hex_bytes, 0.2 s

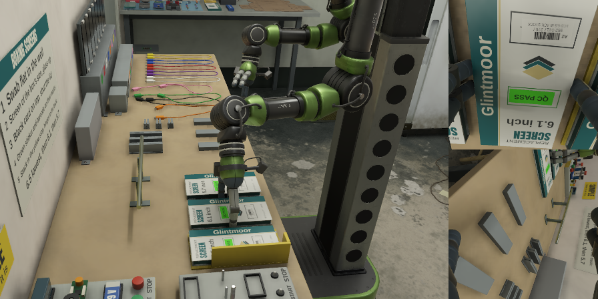R 75 552 1299, -24 47 -85, -13 -88 -45, 126, tips 0 -75 146, 12 75 146, -12 74 147. L 41 645 831, 0 100 0, 14 0 -99, 92, tips 0 55 146, 12 -54 147, -12 -54 147. Base. Camera 1463, 2 50 87, 100 -5 0

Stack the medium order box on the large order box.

8008008008008008000008008008008008008008008008008008008008008008006818007FF7FF8007F87FF8007F97FF800800800
